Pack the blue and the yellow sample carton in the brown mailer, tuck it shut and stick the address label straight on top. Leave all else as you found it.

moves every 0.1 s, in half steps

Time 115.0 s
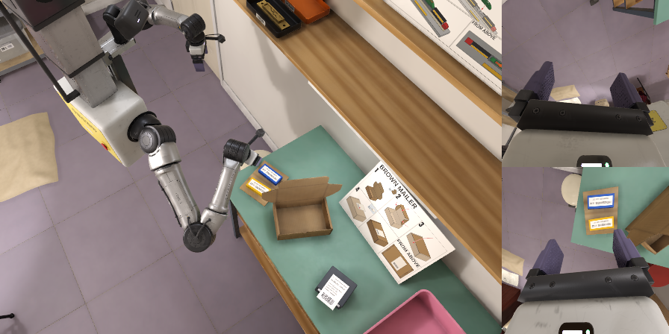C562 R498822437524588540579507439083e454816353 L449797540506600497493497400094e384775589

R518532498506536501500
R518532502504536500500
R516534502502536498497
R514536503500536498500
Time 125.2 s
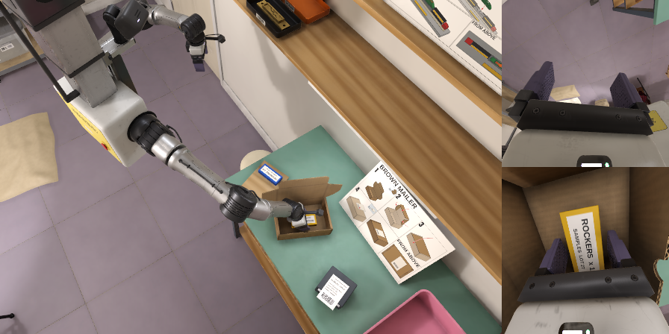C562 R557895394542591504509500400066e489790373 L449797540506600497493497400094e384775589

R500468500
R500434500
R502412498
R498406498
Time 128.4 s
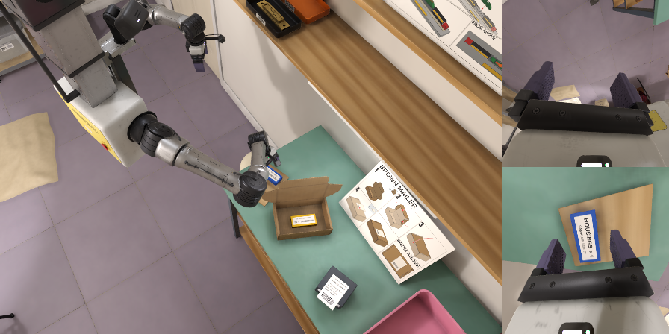C562 R522878451531591471433500426075e498800391 L449797540506600497493497400094e384774589

hold
hold
hold
hold
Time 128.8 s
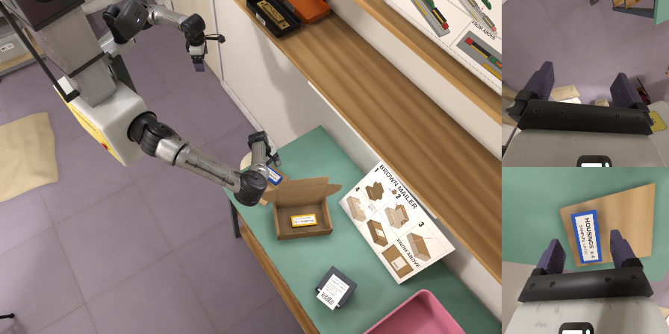C562 R522879451532590471432500426075e499800391 L449797540506600497493497400094e384774589

R500518500
R500538500500500502500
R500552500
R500554498
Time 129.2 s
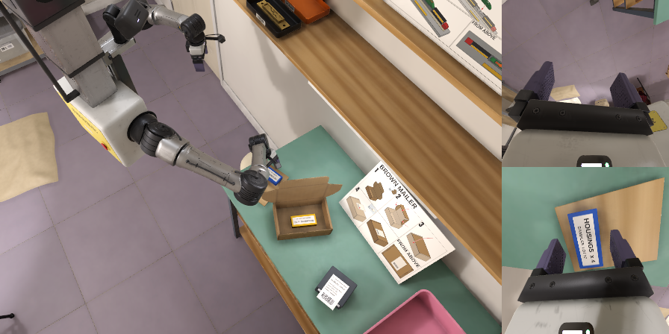C562 R522886451531591471432500427075e499804393 L449797540506600497493497400094e384774589

R500546498
R498534500
R500518500
hold
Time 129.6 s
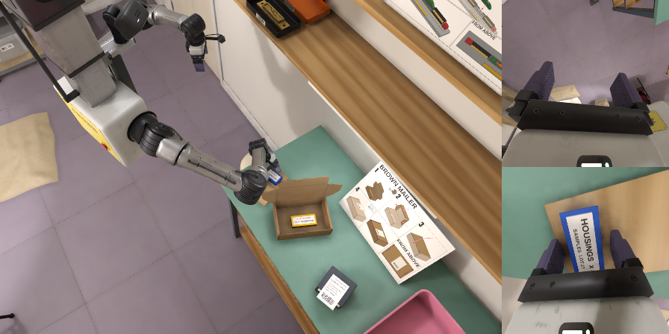C562 R522893451531591471432500426075e499807396 L449797540506600497493497400094e384774589

hold
R500498500500500500462
hold
hold
hold
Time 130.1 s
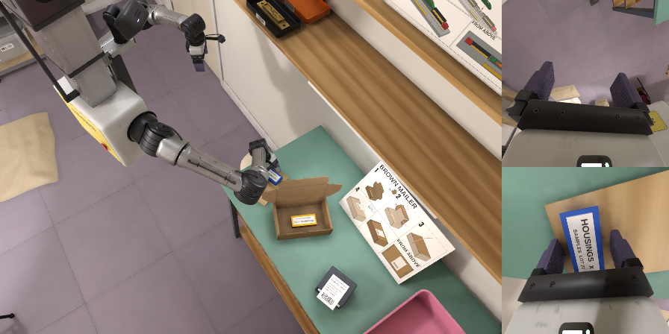C562 R522893451531591471432500426075e499807396 L449797540506600497493497400094e384774589

hold
hold
hold
hold
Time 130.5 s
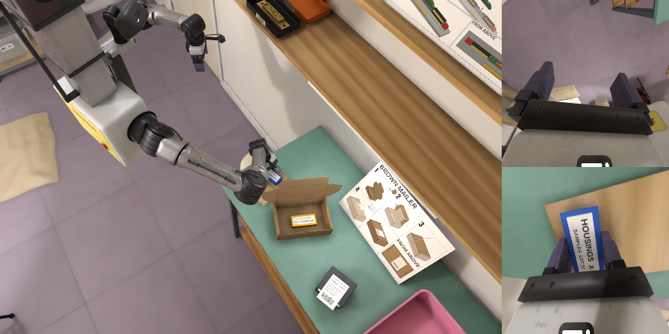C562 R522893451531591471432500426049e499807396 L449797540506600497493497400094e384774589

hold
hold
R500470498500498500500 L495504508501502494500
R500438496502496502500 L486506519501504490496e470496519
R501414492502496502500 L477510532501504486500e447500533
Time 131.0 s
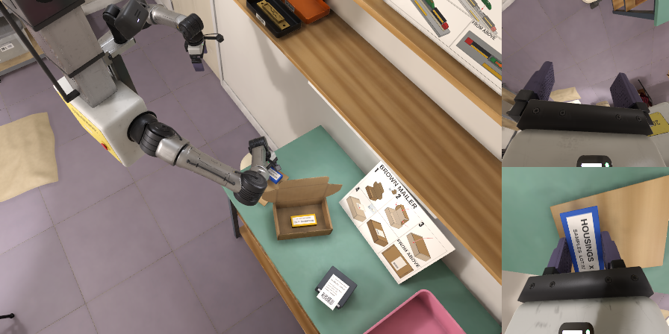C562 R522887450531591472434500425048e499804393 L448798542509600497492498400094e381774591

R501400490502496502500 L468514543502504482493
R501396486504494502500 L461520553502506480500
R504396480504494504500 L456520558502506480494
R504398478504494504500 L454520560502506482500
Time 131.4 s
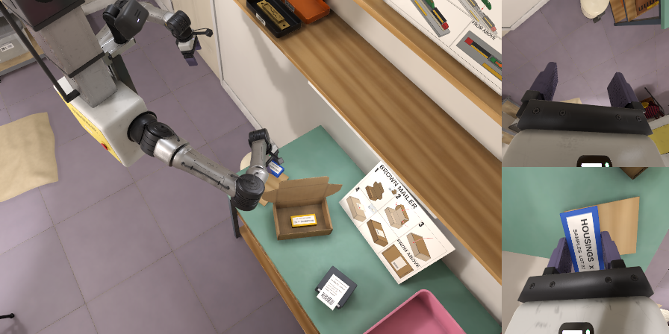C562 R523864447530592476437501423048e496792383 L439802553524597498488501401084e364779600

R504398476504494502500 L454520560504506482500
R505400472504494502500 L454522560504506482500
R505400466506492505500 L454522562502506482496
R508402463506492503500 L454520562502506482500
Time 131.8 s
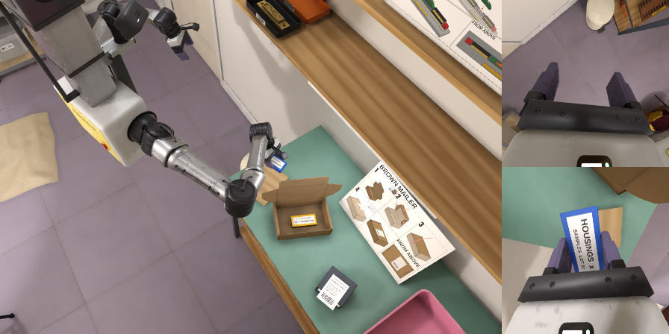C562 R524842441529594481441502419048e489782373 L429806566537593498484505401080e343786605

R510404459506490503500 L454520560502504482500
R511408453504490502500e454468451 L454520562502504482500
R513412445504488500500e448474451 L454520560502506482496
R516422435506486497500 L452522560502506482500
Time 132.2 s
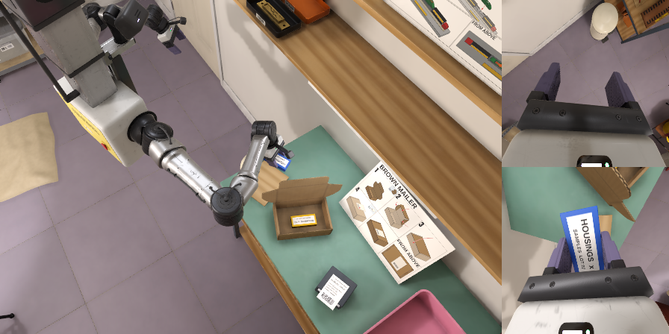C562 R526821431530595487448505415048e479774362 L419810580549587498480508402076e321791605

R521434424504482496500 L452520560502506482500
R526454412505480494500 L454520560502504482500
R531474407505478490500 L454520562502504482500
R533502405503476488500e426486459 L454520560504506482500
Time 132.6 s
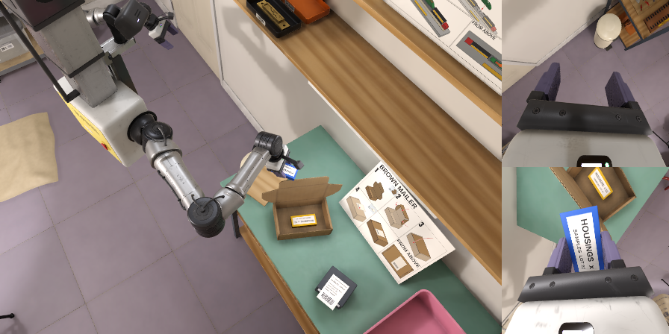C562 R532811412535594496461510408048e463768351 L409815593561579497478513403076e301793600

R535524407501474488500e441496470 L454518560504506480500
R538546419499474490500e460502480 L459516554502506482500
R539564431497476490500 L466514545502504484500
R541580448495478491500 L477510532501502486500
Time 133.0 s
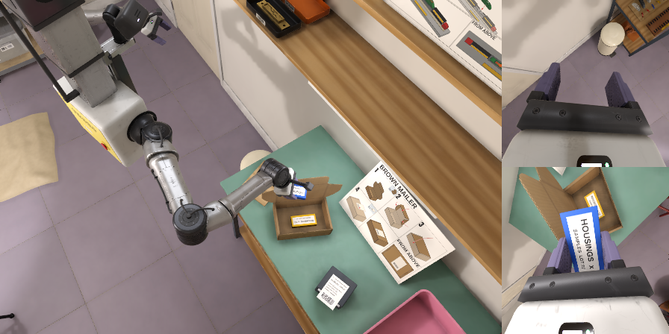C562 R540820394542591503480513403048e454768346 L400818604571571495476518405076e287791594

R540590464492478495500 L486506521501502490500
R538596482492480497500 L495502510
R537600495492482497500e546526520 L498502504500502498500
R532602505492484499500
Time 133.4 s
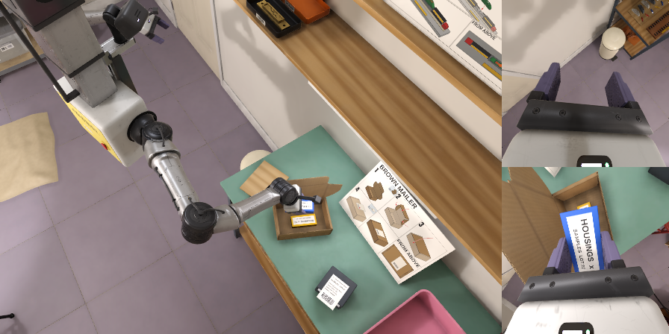C562 R548841389544590505496508400048e460771349 L398819607574567495475519405076e284791592

R529602513490484501500
R528604519490486503500
R524598520492488503500
R514580517494490501500
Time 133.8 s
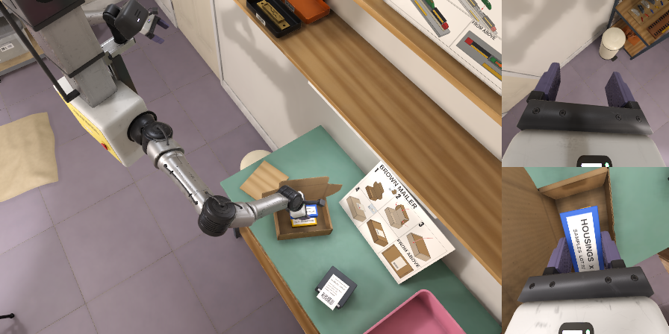C562 R554862392542591504506501400048e474776357 L398819607574567495475519405076e284791592

R507558513
R503534506498496500500 L500500500
R502516502
hold
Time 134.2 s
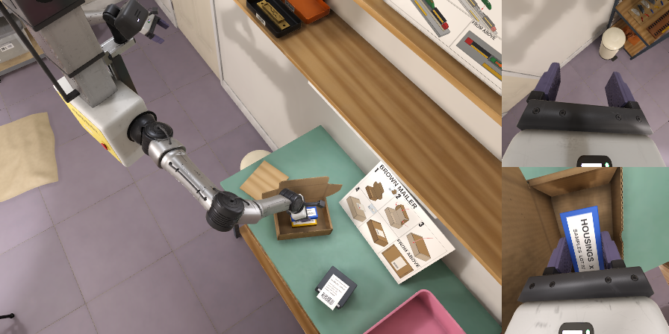C562 R555871393542591504510499400048e478779361 L398819607574567495475519405076e284791592

hold
hold
R500526502
R500552502502500502500
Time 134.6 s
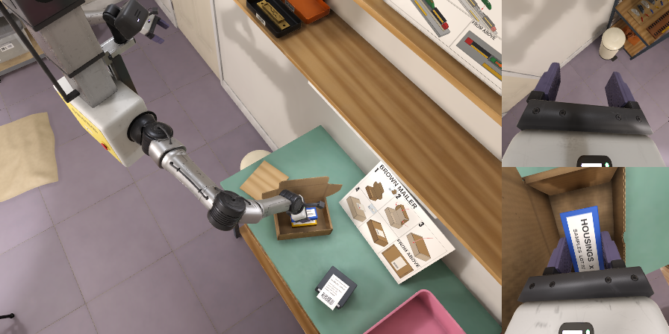C562 R555875393542591504510500400048e480779362 L398819607574567494475519405076e284791592

R500566502
R500566502
R498554500
R498536500500502500518
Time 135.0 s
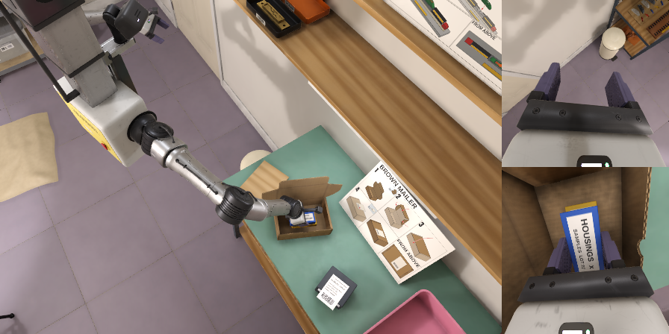C562 R555888393541591504510500400048e486784369 L398819607574567495475519405076e284791592

R500516500
hold
R500502500
hold
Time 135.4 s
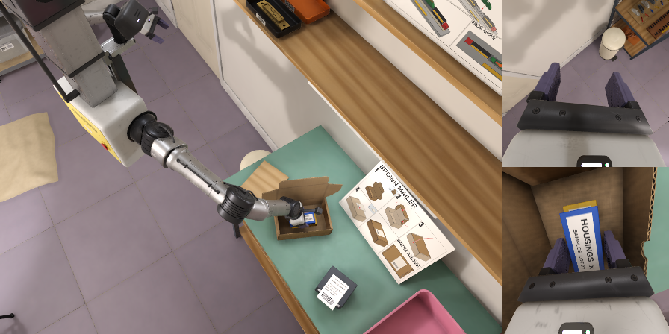C562 R555889393541591504509500400062e487785370 L398819607574567494475519405076e284791592

R500500500
hold
hold
hold
R500474500
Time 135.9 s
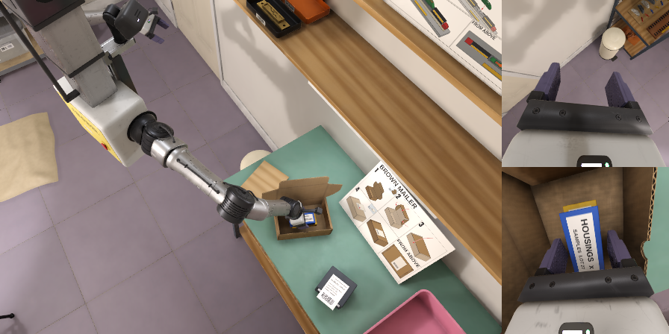C562 R555888394541591504509500400066e487785370 L398819607574567495475519405076e284791592

R500446500
R500424498
R500414498e460474458
R498416496502498502500e457480462
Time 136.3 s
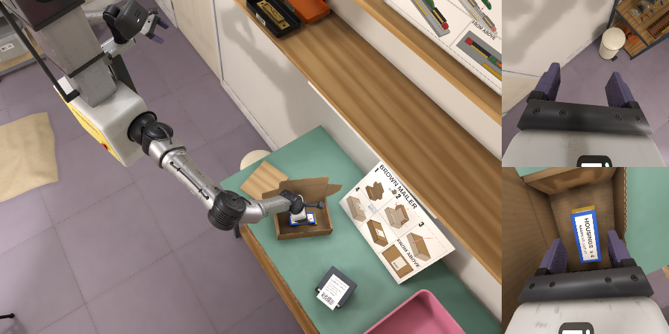C562 R555871393541591504509500400066e480780362 L398819607574567494475519405076e284791592

R497426492506496505500e463484468
R494444479509494509500
R493462469511494511500
R491474469511494511500
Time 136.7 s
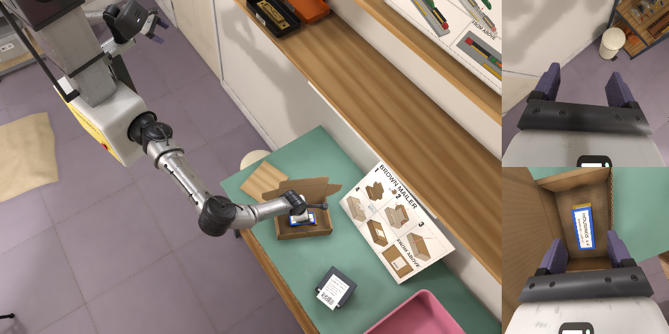C562 R554860388535593512513508401066e472776356 L398819607574567494475519405076e284791592

R492480477509494509500
R497490488505498507500
hold
R500500500
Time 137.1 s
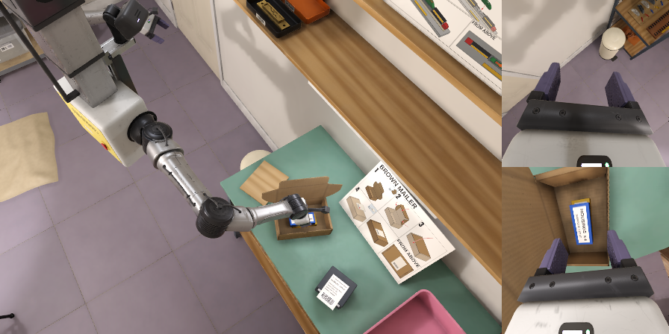C562 R553858386531594516514512402066e471776355 L398819607574567494475519405076e284791592

hold
hold
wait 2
R500500498
hold
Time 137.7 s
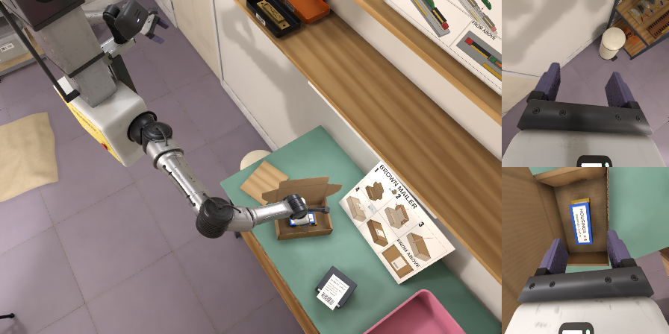C562 R553858386531594515514512402066e470776355 L398819607574567494475519405076e284791592

hold
hold
B499498500
B498493500
B496486500
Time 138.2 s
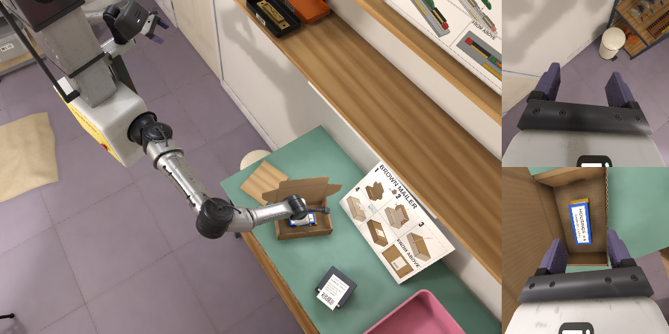C562 R553858385531594515514512402066e471776354 L398819607574567495475519405076e284791591

B494478500
B493471500
B491464500
B488459500
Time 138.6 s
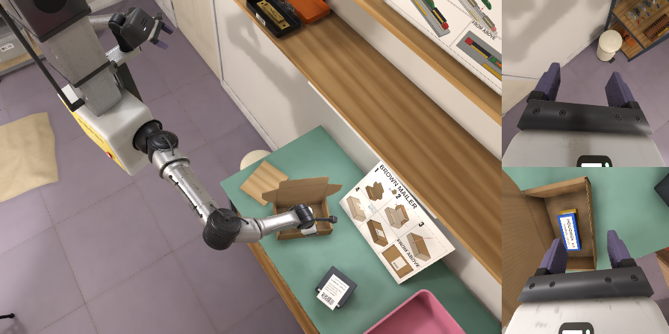C562 R560858374531594515514512402066e478776343 L405819596574567495475519405076e291791581

B487453500
B486447500
B485443501
B484439501
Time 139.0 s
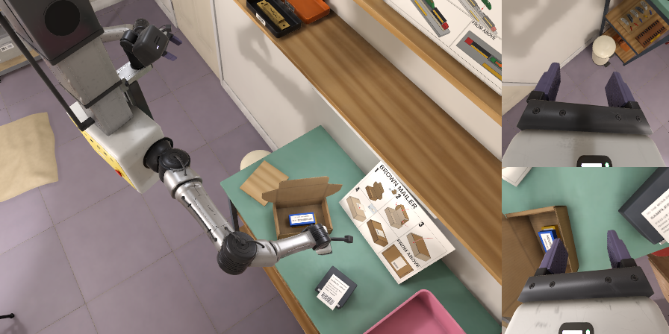C562 R573858354531594515514512402066e490776324 L417819576574567495475519405076e303791561

B483436500
B482433500
B482433500
B482431501
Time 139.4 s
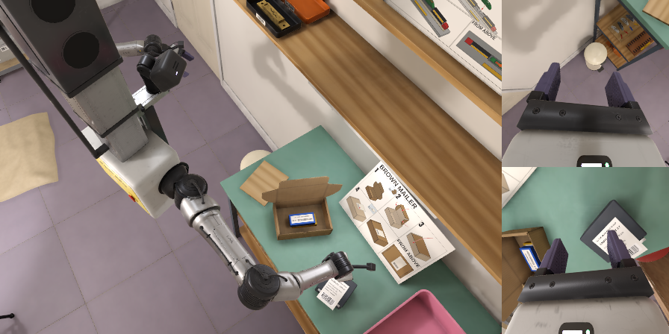C562 R588858329531594515514511402066e506776298 L433819550574567495475519405076e319791536

B481431501
B481433500
B483435500
R500502502 B483437500
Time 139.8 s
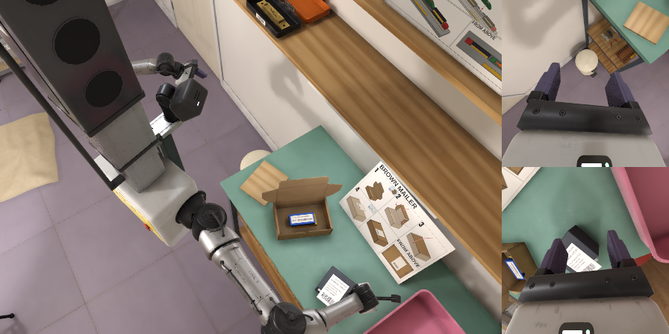C562 R605858303531594515514511402066e522776272 L449820524574567495476519405076e335791509

B484440501
B485444500
B486448500
B488454500
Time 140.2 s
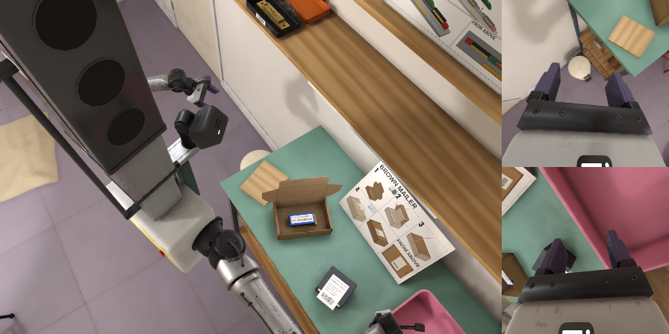C562 R619858281531594515514512402066e536776251 L463820502574567495476519405076e349791487

B489460501
B490467500
B493473500
B495480500
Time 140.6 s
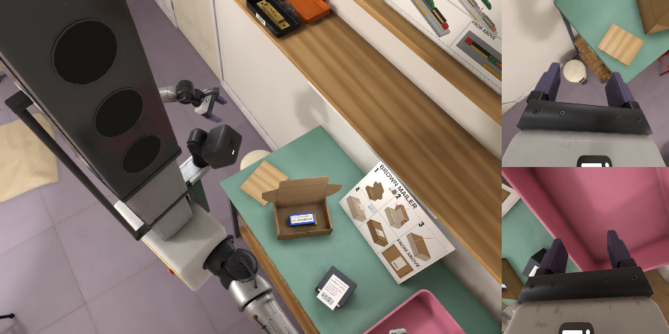C562 R627858267531594515514511402066e545776237 L471820489574567495476519405076e357791474

B496487500
hold
hold
hold
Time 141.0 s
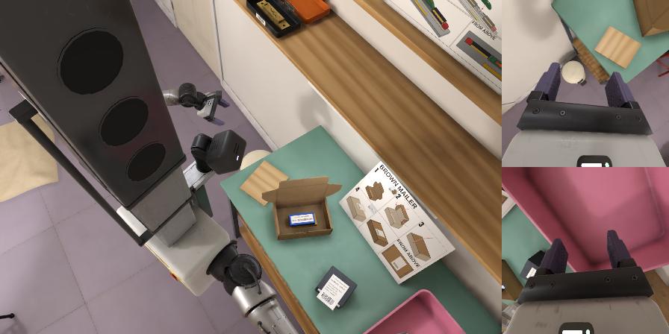C562 R629858265531594516514512402066e546776234 L473819486574567495476519405076e359791471

hold
hold
hold
hold
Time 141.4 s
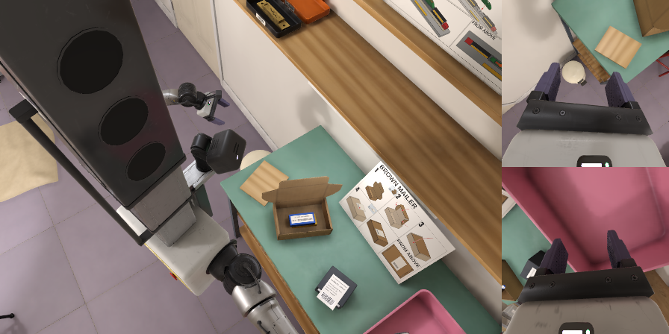C562 R629858265531594516514512402066e546776234 L473819486574567495476519405076e359791471

R492496523502498500497 L496504496496502498497
R483488549502496498495 L495510491495504493495
R477484574502496498500 L491518487493508491500
R471480590504496500500 L492524479489512489500
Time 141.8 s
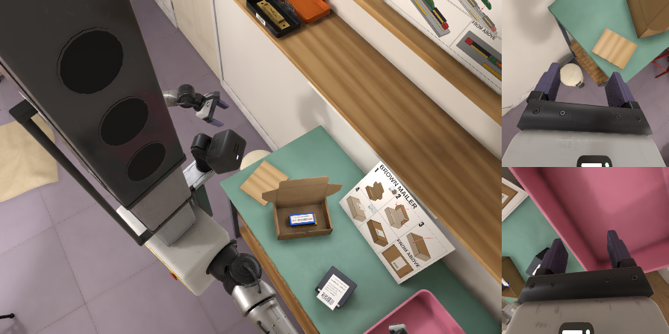C562 R626856275532593517516513402063e546775234 L471822484576564490473517405076e357791470

R467478595506496501495 L499530472489512487500
R465476595506496499494e508508505 L503534466489512485495
R465476595 L510536459490512483500
R465476595504498500500 L518538458492510479500
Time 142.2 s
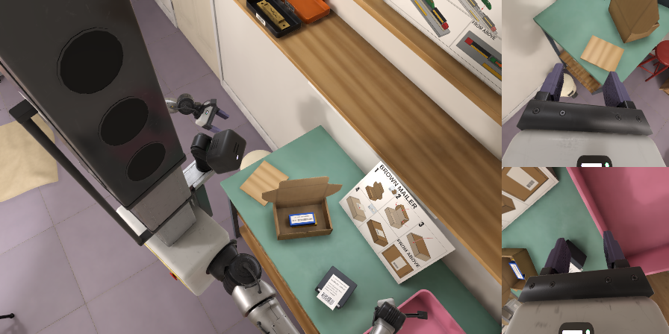C562 R618851295532592521519516403055e548775235 L472829477581554478466513407066e356794469

R465476595 L528538454494508477500
R463474593502498500495 L535536453496504478497
R461474593500500498500 L537532453498502480500
R459472593 L539530453498500480500
